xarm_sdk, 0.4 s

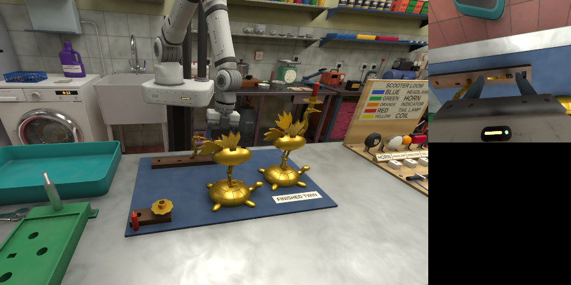R 459 303 71, 7 -8 -99, -25 96 -10, 70. Camera 1118 340 408, -89 -7 -45, -11 99 5
arm.set_servo_cartesian([458.9, 302.9, 71.5, -174.4, 2.5, -165.2])
arm.set_gripper_position(544)

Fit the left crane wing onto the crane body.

arm.set_servo_cartesian([459.7, 301.5, 58.7, -174.5, 2.6, -165.2])
